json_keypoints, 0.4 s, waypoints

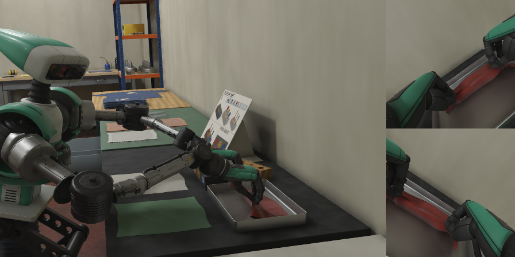R 700 -120 59, 32 14 -94, 93 15 33, 0, tips 17 45 122, 21 51 126, 6 49 126, -13 47 121, -27 49 109. L 674 37 61, 35 -16 -92, -93 0 -36, 0, tips 15 -43 124, 20 -50 125, 2 -50 126, -13 -47 121, -27 -48 109. Base. Camera 511 -1438 526, 2 98 -19, 100 -3 -5
{"right": {"points": [662.3, -136.4, 171.7, 690.9, -121.7, 55.6, 709.5, -118.6, 62.3], "thumb": [16.7, 45.1, 122.0], "index": [21.4, 51.4, 125.9], "middle": [5.9, 49.2, 125.5], "ring": [-12.8, 47.0, 121.1], "little": [-27.2, 49.0, 109.3]}, "left": {"points": [631.7, 55.3, 172.0, 664.6, 36.6, 57.7, 683.3, 36.7, 64.8], "thumb": [14.7, -42.5, 124.5], "index": [19.9, -49.8, 125.4], "middle": [2.4, -49.7, 126.4], "ring": [-12.6, -46.7, 121.2], "little": [-27.2, -48.5, 109.4]}, "base": [0.0, 0.0, 0.000]}

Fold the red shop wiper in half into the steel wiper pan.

{"right": {"points": [643.8, -138.2, 146.7, 662.4, -125.0, 28.4, 681.8, -121.7, 33.6], "thumb": [20.8, 76.2, 102.9], "index": [18.7, 28.0, 114.2], "middle": [5.3, 38.8, 119.5], "ring": [-12.8, 47.6, 121.1], "little": [-27.6, 49.8, 109.3]}, "left": {"points": [613.5, 51.8, 147.3, 636.3, 33.6, 30.5, 655.5, 33.3, 36.0], "thumb": [17.0, -62.9, 115.7], "index": [19.4, -37.3, 120.4], "middle": [4.4, -41.5, 122.1], "ring": [-12.6, -47.1, 121.2], "little": [-27.1, -48.5, 109.4]}, "base": [-0.1, 0.0, 0.000]}
